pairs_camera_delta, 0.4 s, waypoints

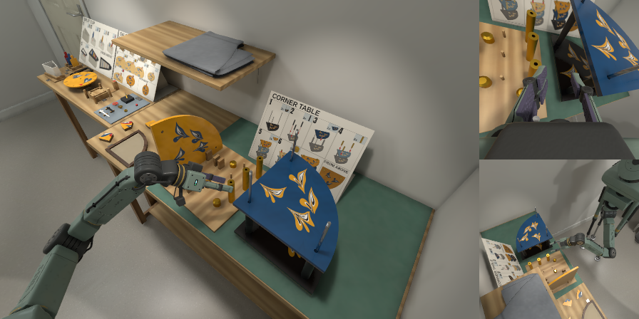R -53 84 822, 76 25 60, 56 22 -80, 43. Base. Camera 1604, 0 -70 -71

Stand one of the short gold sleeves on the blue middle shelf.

position x=-17 y=+20 z=+44 rotation rx=+22.5 ry=-15.5 rz=-0.3 | base forward=+0 left=+0 turn_left=+0.0
